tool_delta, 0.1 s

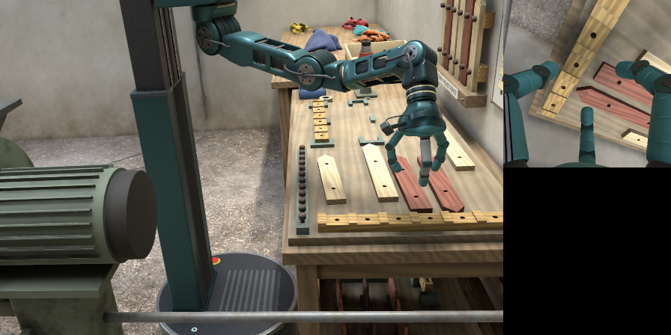R 328 478 962, 0 100 0, 10 0 99, 75, tips 0 -46 153, 40 23 152, -39 23 152. Base. Camera 1401, -4 42 91, 100 9 0

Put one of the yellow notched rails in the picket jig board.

R500500522500500500501t500500499i500500500m500501500 B500500500
